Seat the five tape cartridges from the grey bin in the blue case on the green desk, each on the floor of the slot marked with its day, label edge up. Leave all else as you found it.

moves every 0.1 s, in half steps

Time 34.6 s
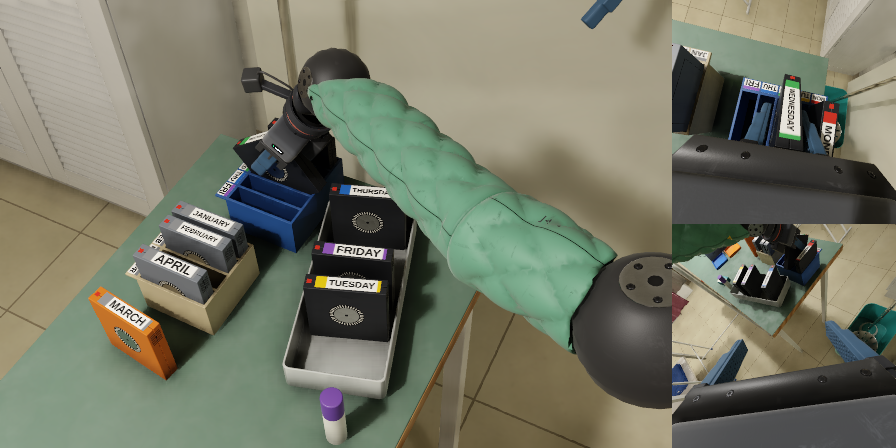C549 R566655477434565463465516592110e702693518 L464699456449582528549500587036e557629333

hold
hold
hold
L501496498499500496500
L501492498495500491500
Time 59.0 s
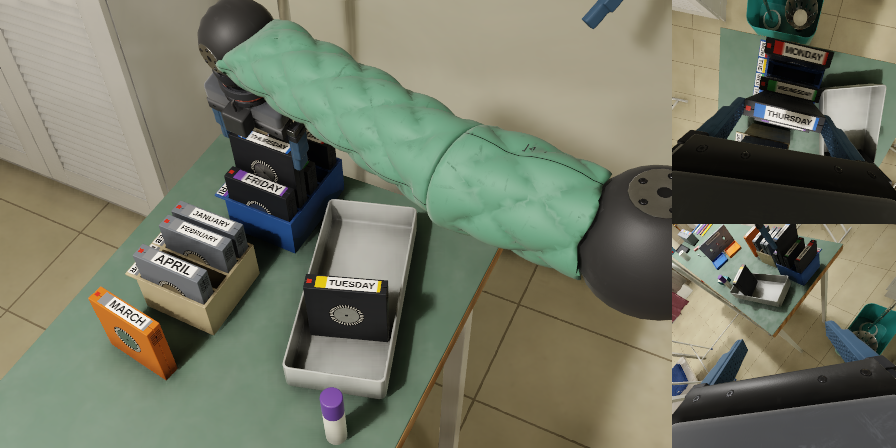C549 R566655477434565463465516592110e703693518 L466684447500598522586512451103e558618345

hold
hold
L503508497
L503526497
L503544497
L503548497
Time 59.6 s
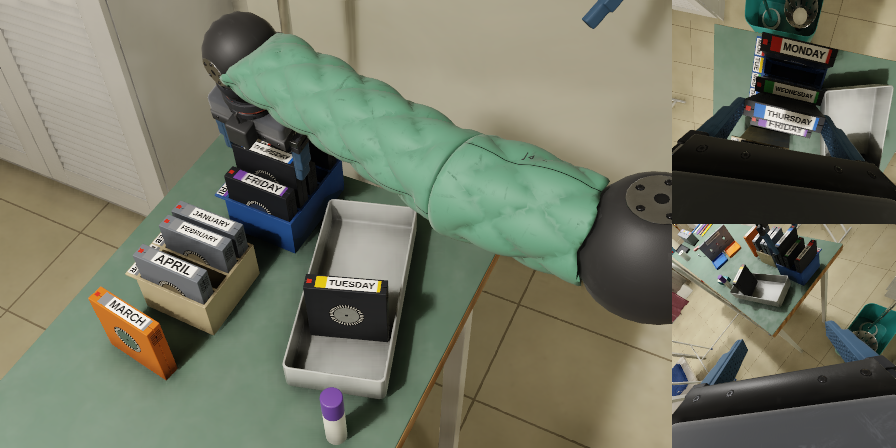C549 R566655477434565463465516592110e703693518 L466690447500598522586511451103e558621346

L503540497
L505530496
L503512497
L503502497502500499510
hold
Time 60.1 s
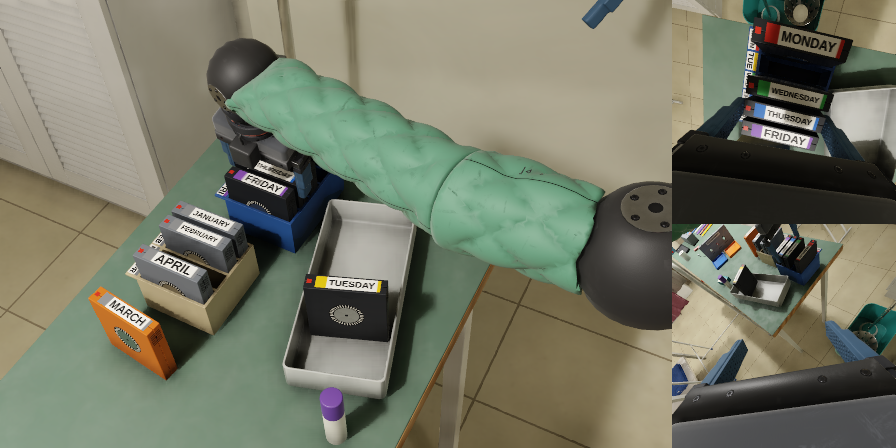C549 R566655477434565463465516592110e703693518 L466698447500597523586511451103e559625348

hold
hold
hold
hold
hold
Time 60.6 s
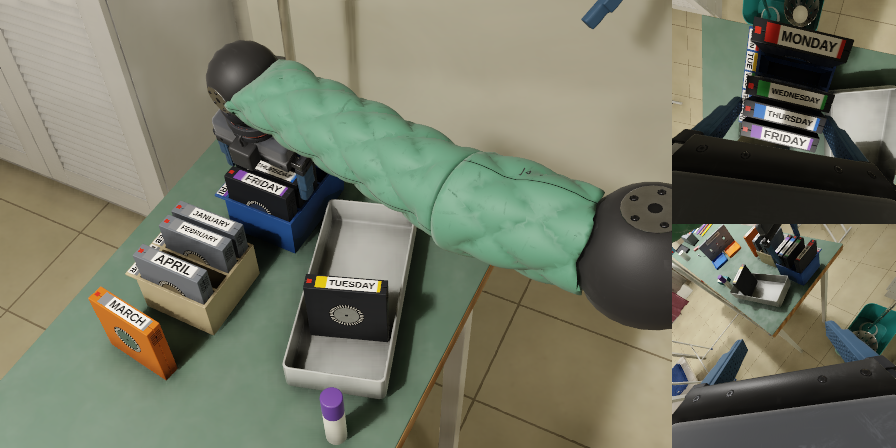C549 R566655477434565463465516592110e703693518 L466698447500597523586511451110e559625348

L504478493
L503460489
L503432482
L507416473498498501500
L522426446495490504500
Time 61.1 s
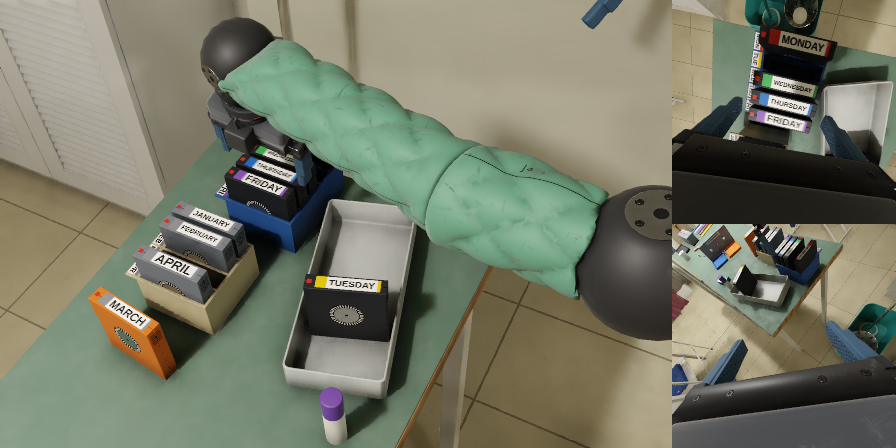C549 R566655477434565463465516592110e703693518 L466687444500597522587511451110e557619341

L540452422491482505500
R501496496 L553480402488476503500e489480395
L557494401488472503500e495480402
L559502400488472503500
R501496502 L560500402487472504500
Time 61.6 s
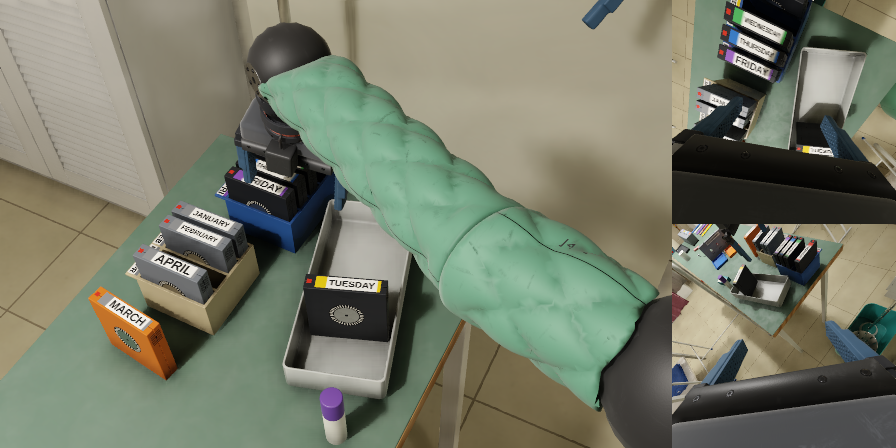C549 R566655477434565463465516592110e702694518 L477681423492599513594512467110e554611308

L560502404486474502500
R504498501 L557506409488478501500
L549510422492484500500
L539514439496492501500
L529514456498496501500
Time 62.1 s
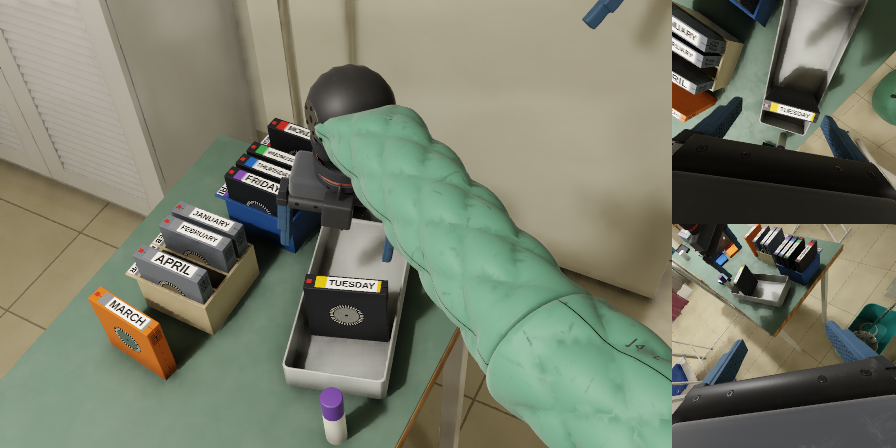C549 R566655477434565463465516592110e702694518 L491683399487599503598513485110e558608286

L523510471
L513502488
L507500494
hold
hold
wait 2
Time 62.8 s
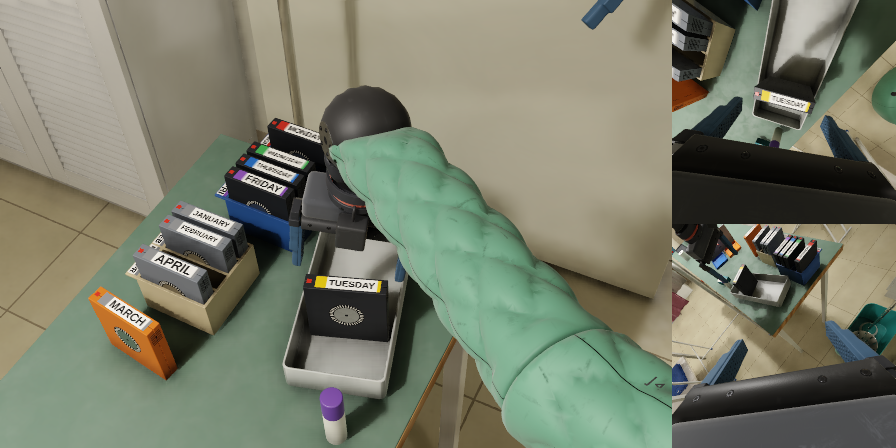C549 R566655477434565463465516592110e702694518 L494685395487599502598513486110e559609282

hold
L503496503
hold
hold
hold
L502510501
